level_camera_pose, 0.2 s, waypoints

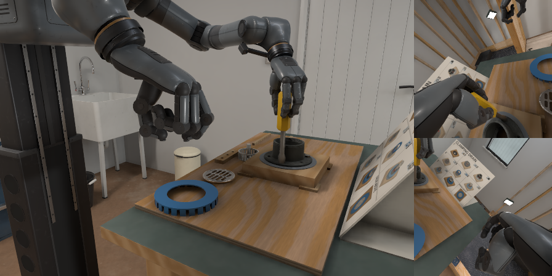R -48 115 389, 0 100 0, 96 -1 -27, 9, tips 17 29 107, 25 64 109, 6 44 75, -13 40 67. L 191 128 709, 1 100 0, -24 0 97, 18, tips 25 -32 123, 25 -65 124, 6 -67 124, -13 -41 58. Base. Camera 319, 0 27 96, 100 0 0
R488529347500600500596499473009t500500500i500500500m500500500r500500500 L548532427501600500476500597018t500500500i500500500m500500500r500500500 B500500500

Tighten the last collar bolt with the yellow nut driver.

R488529347501600500596499473010i500501500 L547532427501600500496500600004t491474489i499514496m500516493r500500499 B500500499
